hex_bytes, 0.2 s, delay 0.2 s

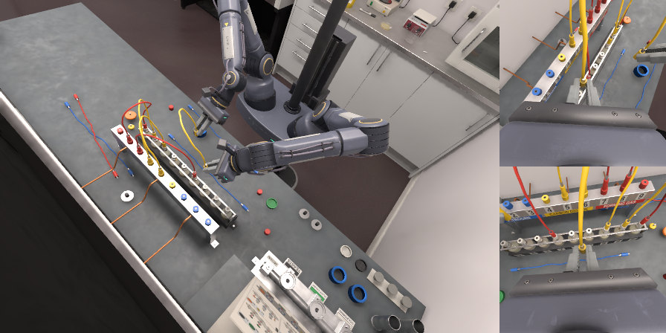R -53 752 607, -49 74 -45, -69 -1 73, 11. L -2 727 435, -65 74 20, 29 -1 96, 11. Base. Camera 956, 16 84 53, 98 -18 0

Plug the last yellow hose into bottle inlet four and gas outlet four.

81178080B800800800FF58BB6FE924800800800FF3800800800
